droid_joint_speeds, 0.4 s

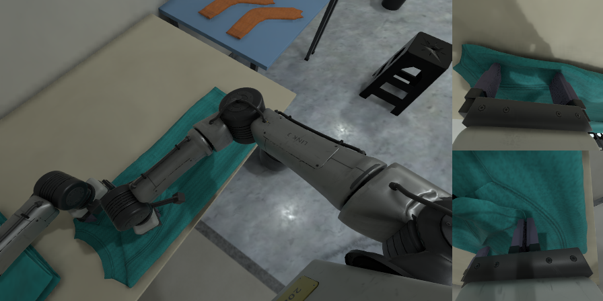R joints 70 4 -98 97 68 -84 13, 389 96 32, 1 0 -100, -99 12 0, 3. L joints 72 40 -96 96 73 -74 -106, 517 200 17, 0 0 -100, 26 -96 0, 90. Torso joints 328. Base. Head -37 66. Camera 207 -36 654, 32 -24 -92, -60 -80 0

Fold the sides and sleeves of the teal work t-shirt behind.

[-0.03, -0.03, 0.01, 0.04, -0.02, -0.06, 0.58, 1.00, 0.00, 0.00, 0.00, 0.01, 0.00, 0.00, 0.00, 0.05, -0.003, 0.000, 0.000, 0.000, 0.00, 0.00]
